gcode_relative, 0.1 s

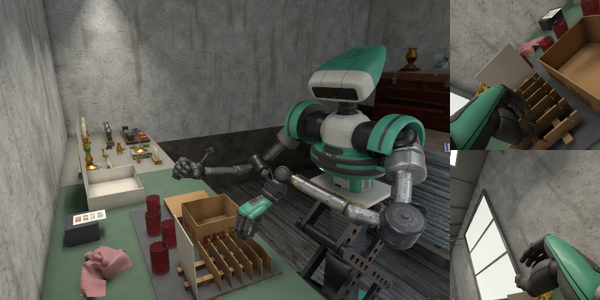R 608 -166 271, 18 98 1, 79 -15 60, 22, tips 15 28 124, 21 65 126, 4 66 125, -12 66 122, -27 68 109. L 510 41 108, 8 0 -100, -98 21 -8, 15, tips 15 -32 124, 21 -62 125, 4 -62 125, -12 -62 122, -28 -65 109. Base. Camera 975 748 651, -46 -84 -29, -87 49 -2

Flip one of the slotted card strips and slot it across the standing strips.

T1 G91 G1 X0.0 Y0.0 Z0.0 A0.0 B0.0 C0.0 S22.1
T2 G91 G1 X-1.3 Y0.5 Z-10.0
